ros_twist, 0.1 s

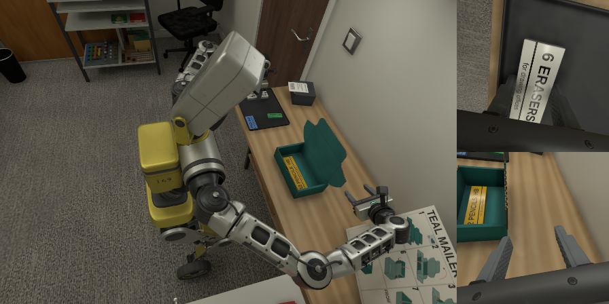R 583 -237 152, 21 82 -53, 94 -2 35, 60. L 471 464 16, 1 0 -100, -4 -100 0, 44. Base. Camera -23 -491 919, 21 55 -81, 96 -27 7

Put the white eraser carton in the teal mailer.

right_twist: {linear: {x: 0.000, y: 0.000, z: 0.000}, angular: {x: 0.00, y: 0.00, z: 0.00}}
right_gripper: {position: 0.060}
left_twist: {linear: {x: 0.003, y: -0.004, z: 0.080}, angular: {x: -0.02, y: 0.02, z: -0.04}}
left_gripper: {position: 0.034}
cmd_vel: {linear: {x: 0.000, y: 0.000}, angular: {z: 0.00}}
